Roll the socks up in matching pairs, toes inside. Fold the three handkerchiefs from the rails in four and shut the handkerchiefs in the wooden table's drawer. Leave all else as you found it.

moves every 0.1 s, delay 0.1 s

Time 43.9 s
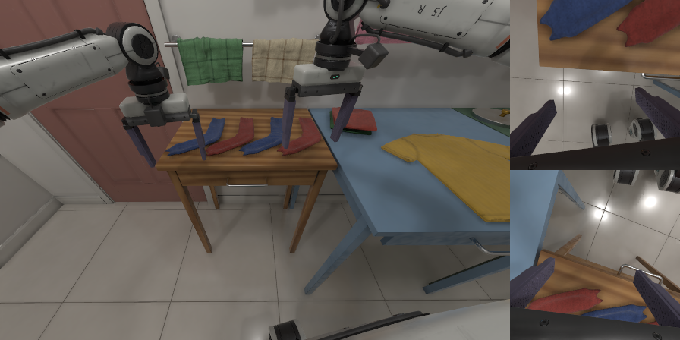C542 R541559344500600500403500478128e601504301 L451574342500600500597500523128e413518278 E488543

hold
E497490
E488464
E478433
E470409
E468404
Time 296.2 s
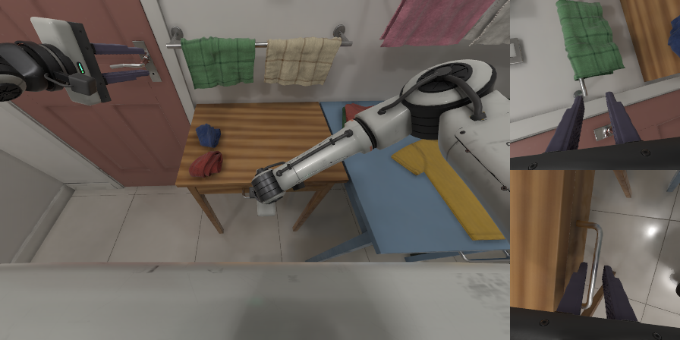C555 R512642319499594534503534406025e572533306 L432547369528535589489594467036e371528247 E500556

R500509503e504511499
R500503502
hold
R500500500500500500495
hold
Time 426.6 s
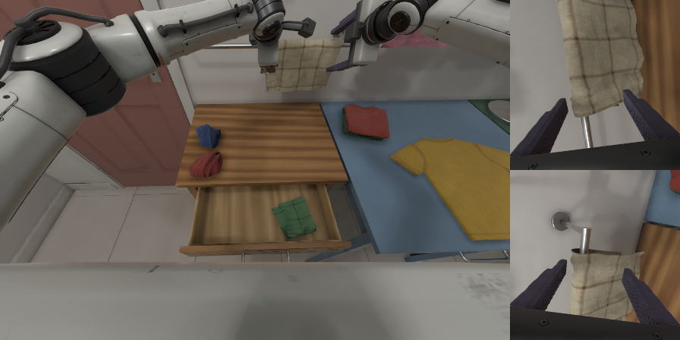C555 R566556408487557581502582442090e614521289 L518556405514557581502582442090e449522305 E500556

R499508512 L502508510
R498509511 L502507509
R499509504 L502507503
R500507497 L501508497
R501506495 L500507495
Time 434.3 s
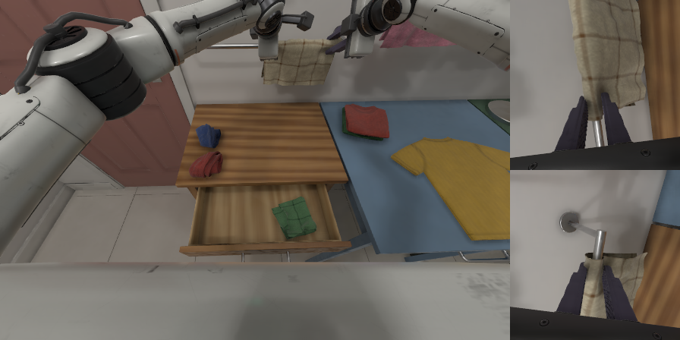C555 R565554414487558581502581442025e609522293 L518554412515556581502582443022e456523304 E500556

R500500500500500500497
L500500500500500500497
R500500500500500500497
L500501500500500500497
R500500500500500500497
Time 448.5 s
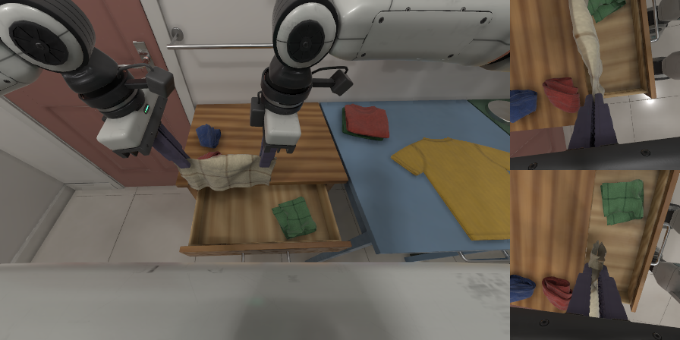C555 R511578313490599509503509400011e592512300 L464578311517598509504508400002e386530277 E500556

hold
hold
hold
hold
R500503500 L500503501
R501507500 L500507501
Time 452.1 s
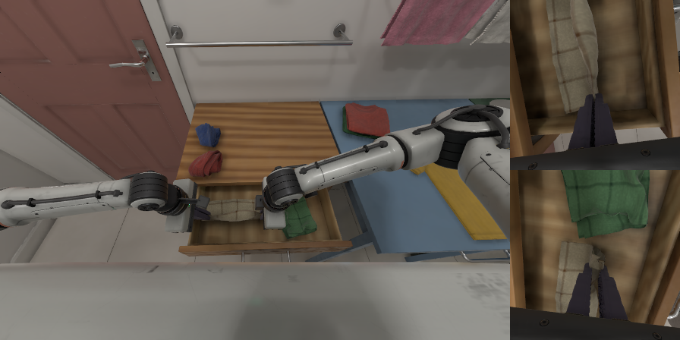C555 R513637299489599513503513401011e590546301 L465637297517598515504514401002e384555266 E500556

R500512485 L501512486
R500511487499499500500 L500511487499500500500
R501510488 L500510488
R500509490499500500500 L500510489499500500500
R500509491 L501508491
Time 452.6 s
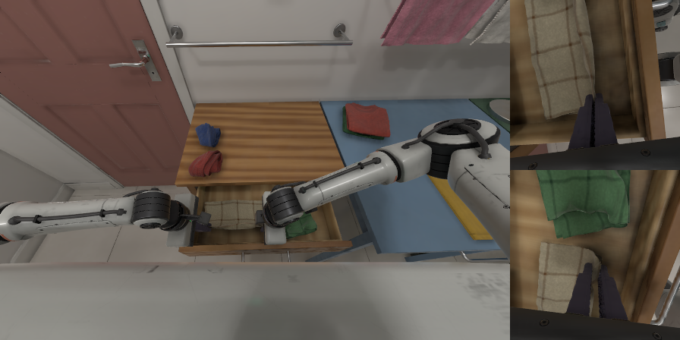C555 R513643291489599511504512401011e589551300 L465643290517598513504513401002e384558263 E500556

R500507493499500500500 L500507493499500500500
R501505495 L500505495
R501503497 L500503497
hold
hold
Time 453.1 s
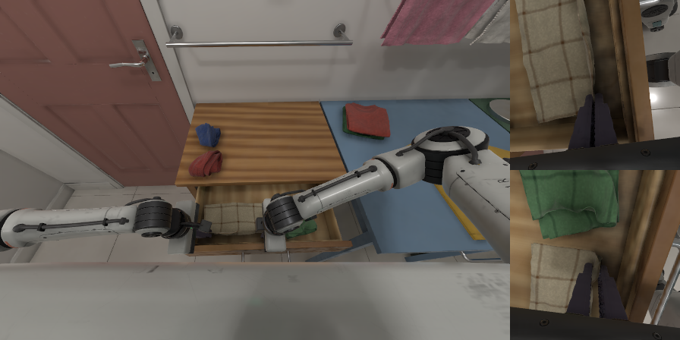C555 R513647288489599510504510401011e589554299 L466647287517598512504511401002e384560262 E500556

hold
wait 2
R500500502500500500510 L500500503500500500510
R500500503500500500516 L500500505500500500523
R499499503 L500499504
R500499502500500500517 L500499503
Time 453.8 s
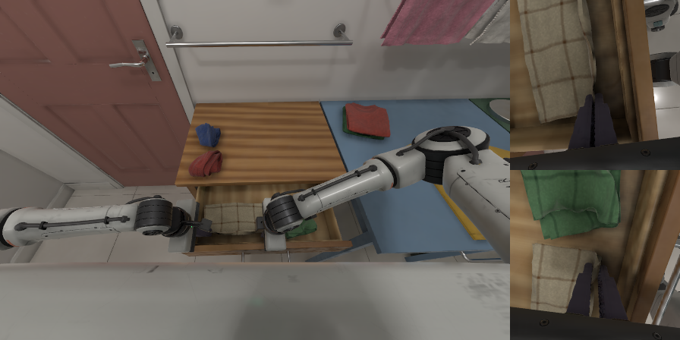C555 R513647288489599510504510401015e589554299 L466647288517598512504511401010e384560263 E500556

hold
R500500500
R500499500 L500499500
R500496500 L499496499
R501491500e501492503 L498491499
R501486499 L498486498
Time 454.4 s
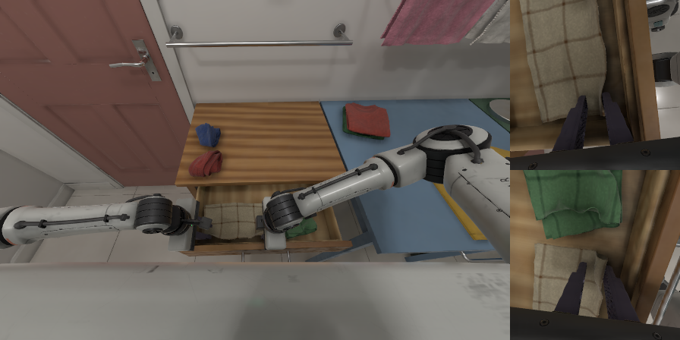C555 R513646289489599510504510401028e589553299 L465646288517598512504511401025e384560263 E500556

R502483499 L497482498
R502484499500499500503 L496481497
R501488501500494500500 L497481499
R501492502500489499506 L497482501500500500503
R501494505500485498500 L497483503e496488501
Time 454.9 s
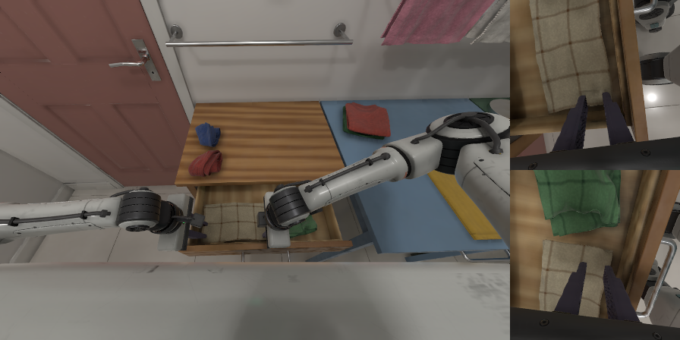C555 R514637289489599510508511401028e591547300 L464636287517598512504511401025e381555261 E500556

R500496506500483498504 L497483505500500500504
R500497508500483499500 L497482506
R500497508500483499503 L496482507
R500498509501483499500 L496480508
R499499507501483499500 L495479509500500500505
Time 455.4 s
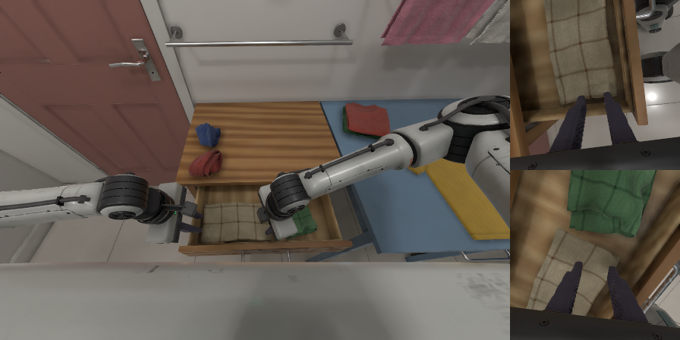C555 R514635292489599507538510408041e590541302 L462626290517598512504511401029e379549262 E500556

R499500506501483498500 L492477512501500500500
R499500505500482498504 L489475514503500500503
R499500505500482499500e493489503 L486474516504500500500
R500500505501482499503e495491502 L484473519503500500503
R500500504501482498500e495495502 L481471522503500500500
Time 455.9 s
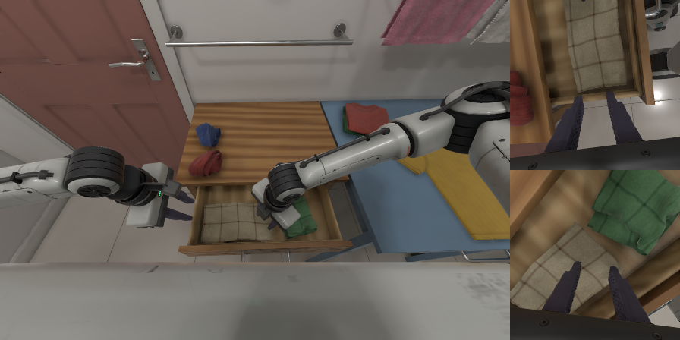C555 R514635296490599504566510426045e588536303 L457613297517597516504515401037e376542258 E500556

R499501504500482498500e496496502 L479470524503500500503
R499501505500482499500e495494502 L478469524503500500500
R500500505501482499505 L479468526503500501504
R500500504501482499500 L479468526503500501500
R499500503500482498500 L480468526504500500503
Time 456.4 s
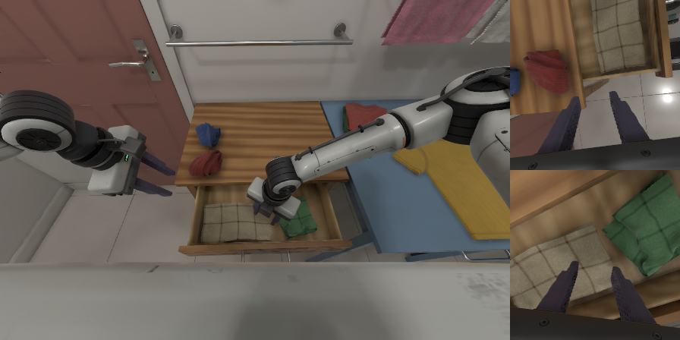C555 R514635298492600502588508453053e585533304 L446596309517596521504520402047e373534253 E500556

R499501503500482498500 L482468526504500500500
R500501504501483499503 L483468526504500500503
R500502503501486499500 L486468526506500500500
R499504502500489499500 L487468526509500501503
R499506502500490499500 L487468527510500501500e499492501
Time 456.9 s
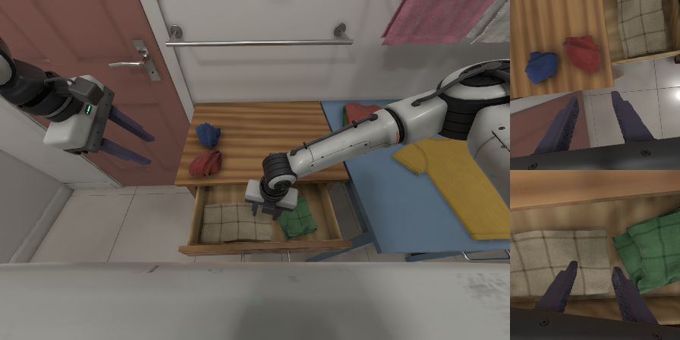C555 R513636300494600501598506483056e583531305 L436578323517594528504528404053e372531252 E500556

R500507502500490499500 L488468528510500500504e501492502
R499507502500490499500 L489467528510500500500e502494504
R499507501500491500503 L490469526509500500500e502496505
R499505500501494500500 L494481516506500500500e501498503
L498493506e501498501
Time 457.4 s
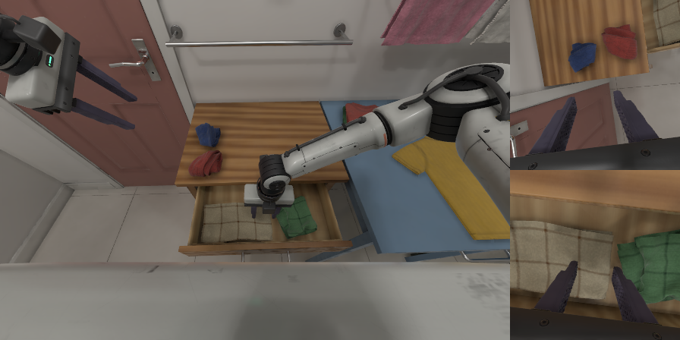C555 R513639301496600499600504502056e580533305 L429561338517588545503545411060e373527254 E500556

R500500500500500500500
hold
hold
hold
R502502497
R503505495
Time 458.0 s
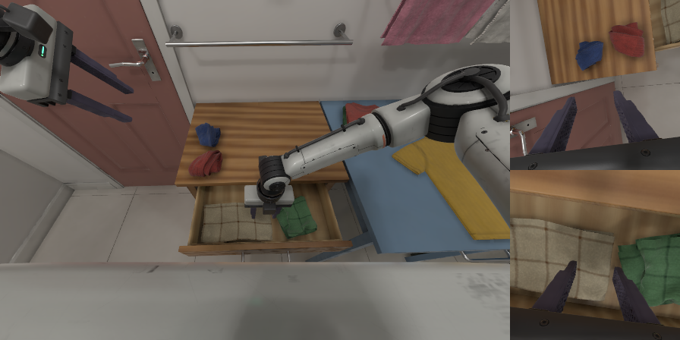C555 R513640301496600500600504504059e580533305 L429559340516587547503547412060e373527254 E500556

R504508494500500500497
R503509495
R502509497
R500509499
R500509500
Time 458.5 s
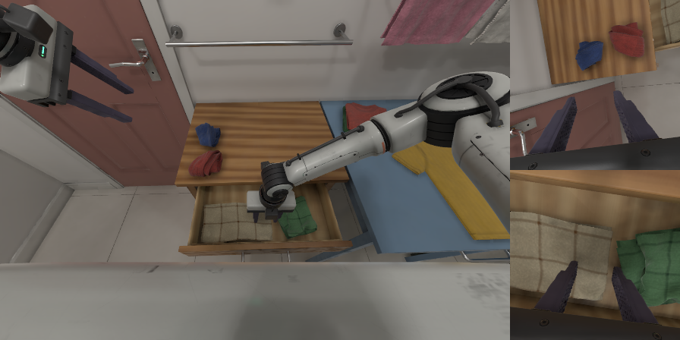C555 R514644298496600500600504504056e580536305 L429559340516587547503547412060e373527254 E500556

R500508500
hold
R500501500
hold
hold
R500502500
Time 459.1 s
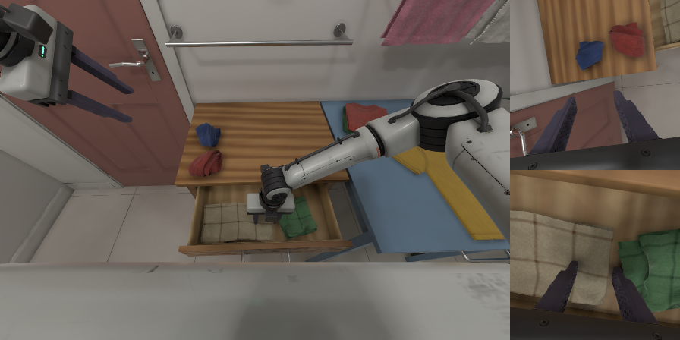C555 R514647298496600500600504504056e580538305 L429559340516587547503547412060e373527254 E500556

R500505500
R500506500
R500505500
hold
hold
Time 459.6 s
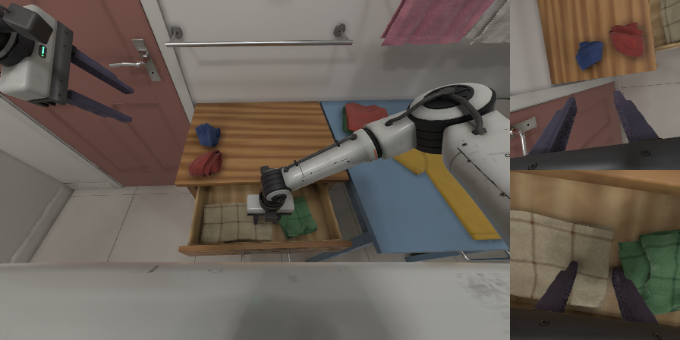C555 R514649298496600500600504504056e579539305 L429559340516587547503547412060e373527254 E500556

R500501500
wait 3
R500502500500500500494
hold
R500501500
hold
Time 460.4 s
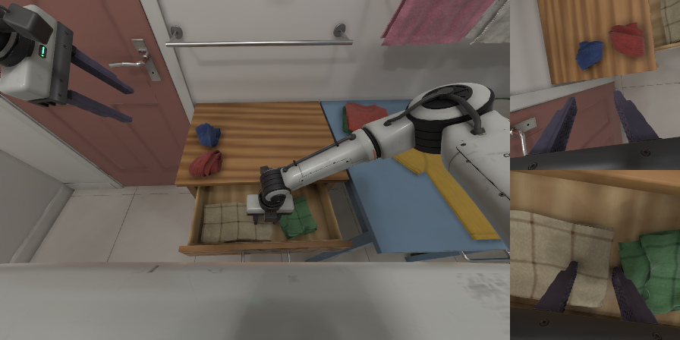C555 R514649298497600500600503504056e579539305 L429559340516587547503547412060e373527254 E500556

hold
hold
R499501500500500501493
R497501500
R495501500500500501493
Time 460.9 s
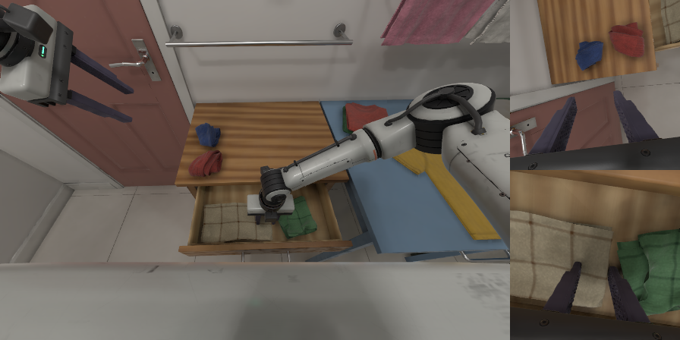C555 R515649298497600500600503504044e579539305 L429559340516587547503547412060e373527254 E500556

R494501500
R495501500500500501493
R495501500
R496501500500500501493
R496501500
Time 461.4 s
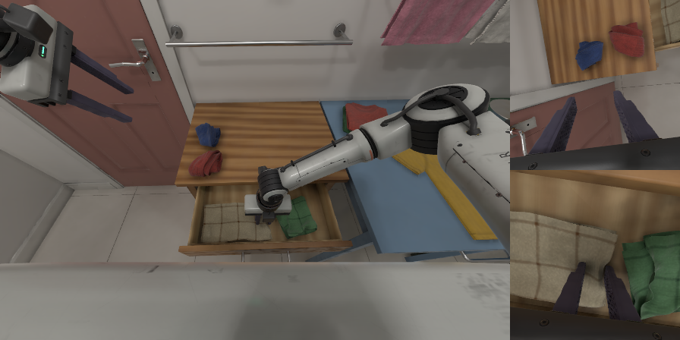C555 R512649298496600500600504504024e578540305 L429559340516587547503547412060e373527254 E500556

R497501500500500500493
R496502500
R497502500500500500494
R497502499
R498502500500500500496
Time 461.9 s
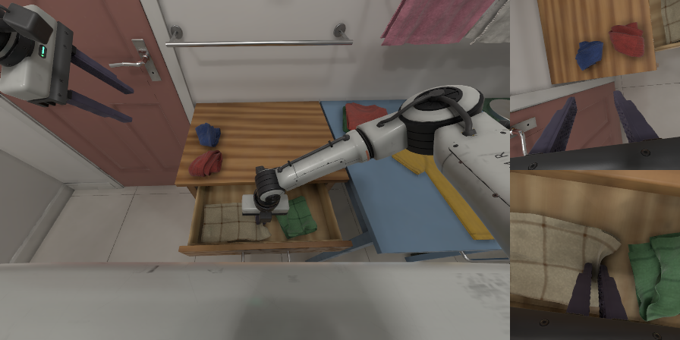C555 R510649298495600500600505504011e576540305 L429559340516587547503547412060e373527254 E500556

R497502500
R497502500499500499497
R496501499
R496501499500500500500
R496502500
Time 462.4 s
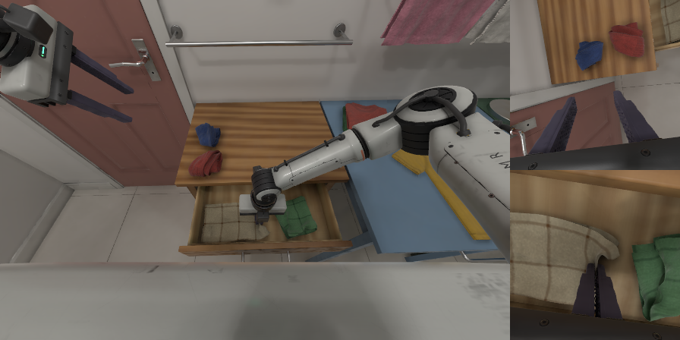C555 R509649298496600499600504504003e574541305 L429559340516587547503547412060e373527254 E500556

R497502500
R498501499500500500504
hold
R500502500
R500502500
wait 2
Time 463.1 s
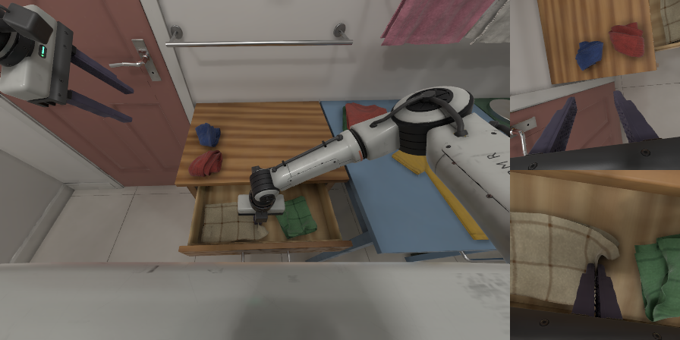C555 R508649298496600500600504504003e574541305 L429559340516587547503547412060e373527254 E500556

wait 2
R500497500
R499493500
R498490500
R497488499
R497487500
R496488500
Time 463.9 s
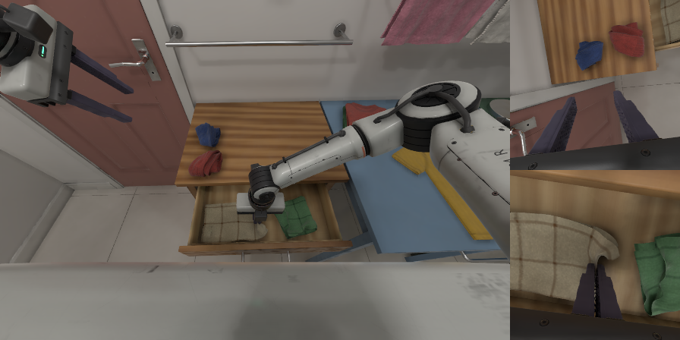C555 R507645298496600500600504504003e574539305 L429559340516587547503547412060e373527254 E500556

R494488500500500501500
R493489500
R493489500
R491490500
R491492500
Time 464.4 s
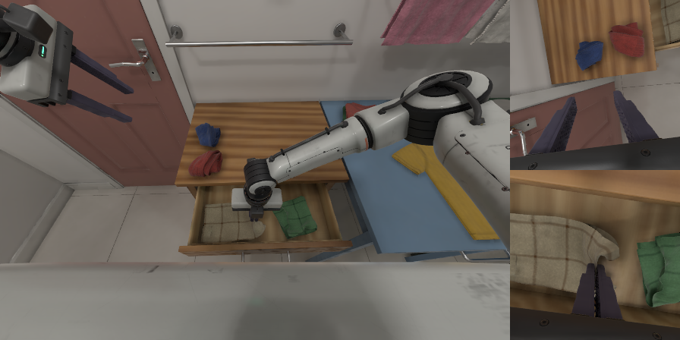C555 R504638298495600500600505504003e573535306 L429559340516587547503547412060e373527254 E500556

R493494500
R496496500
hold
hold
hold
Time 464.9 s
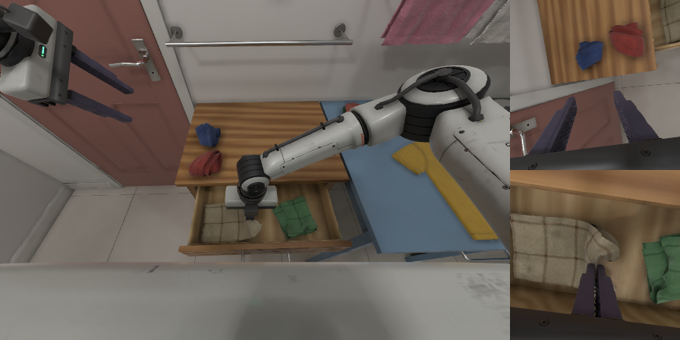C555 R501636298495600500600505504003e571534306 L429559340516587547503547412060e373527254 E500556

hold
R498499500
R495497500
R491495500
R489494500
R487495500
R486495500
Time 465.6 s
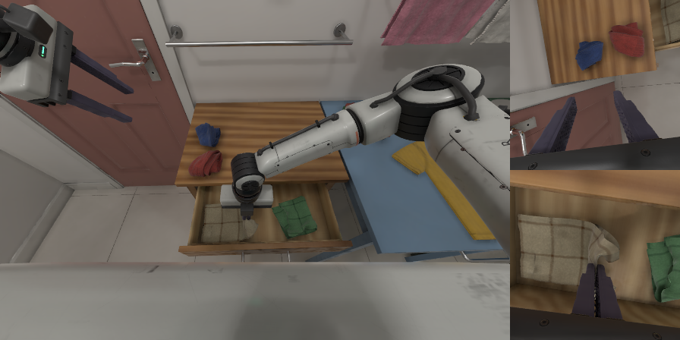C555 R498634298495600500600505504003e568534306 L429559340516587547503547412060e373527254 E500556

R486497499
R485498500500500499500
R485499500e483500499
R485501500e485500499
R485504499500500501500e487502499
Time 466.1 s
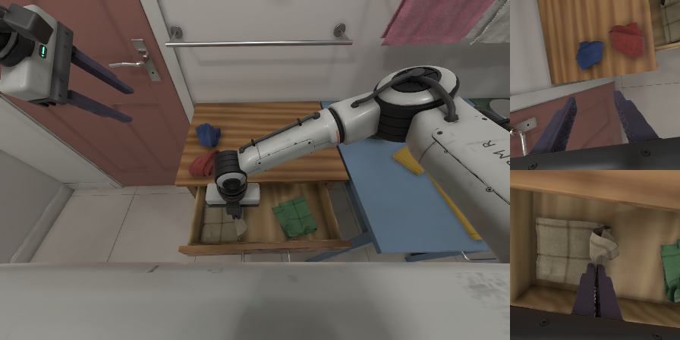C555 R490632298496600500600504504003e560534306 L429559340516587547503547412060e373527254 E500556

R485505500e486506498
R485504500
R486506499
R487508500
R487508500
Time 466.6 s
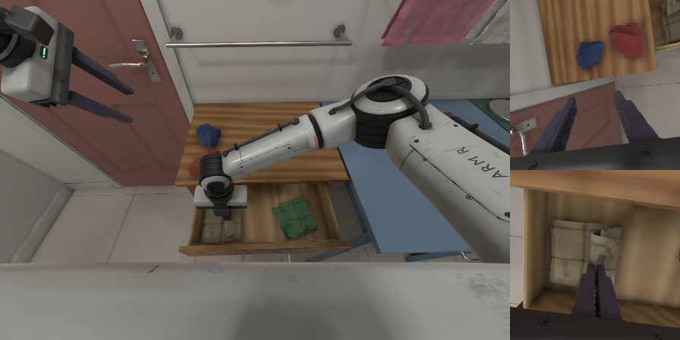C555 R482635297496600499600504504003e553537305 L429559340516587547503547412060e373527254 E500556

R487508499
R488509500
R490509500
R491509500
R493507500
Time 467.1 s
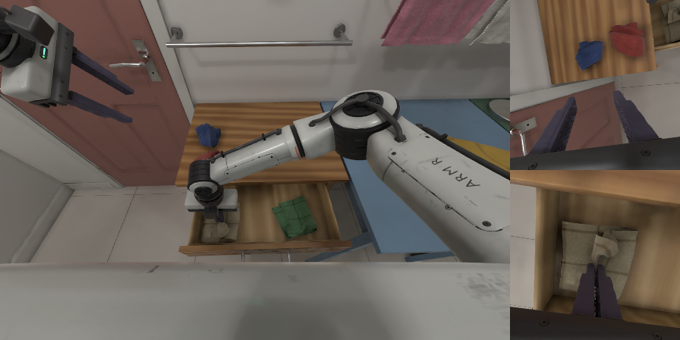C555 R475640297496600499600504504003e546542303 L429559340516587547503547412060e373527254 E500556

R496505500
R498503500
hold
hold
hold
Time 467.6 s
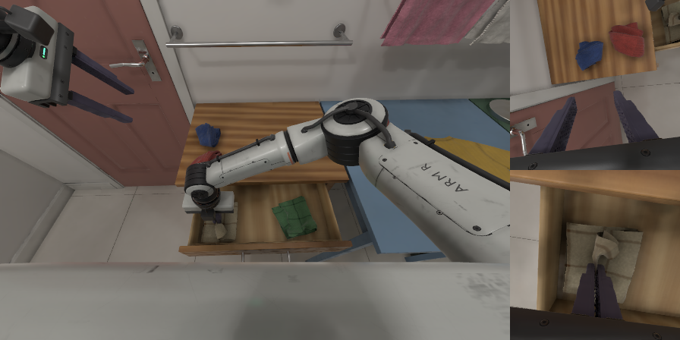C555 R473642297495600500600505504003e544544302 L429559340516587547503547412060e373527254 E500556

hold
R499502500500500501500
R497504500500500502500
R497506500500500504500
R497506500500500504500
R498506500
